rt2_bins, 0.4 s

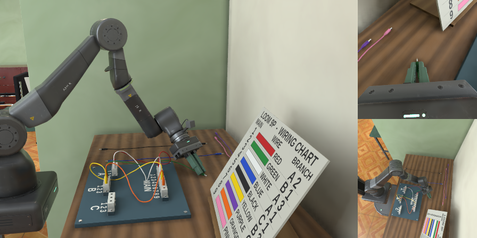R 666 30 16, 43 -56 -71, -79 -61 0, 7. Base. Camera 428 -1018 479, 15 96 -25, 99 -16 -1

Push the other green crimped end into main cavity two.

0 113 126 174 187 108 84 254 128 128 128
